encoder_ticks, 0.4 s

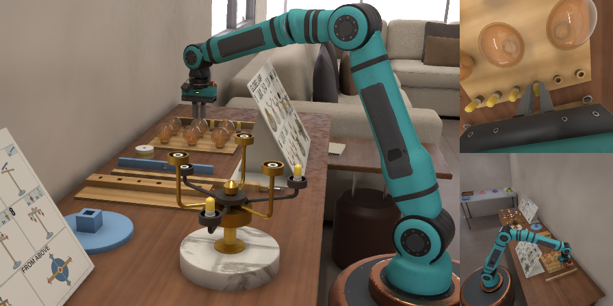R joints 9 21 88 0 71 69, 841 -120 39, 0 0 -100, 98 21 0, 13. Base. Camera -48 1437 537, 42 -85 -32, -89 -45 2
2148,2282,3051,2050,2856,2834,13,0,0,2048

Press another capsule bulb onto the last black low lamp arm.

2143,2268,3018,2050,2902,2839,0,0,0,2048
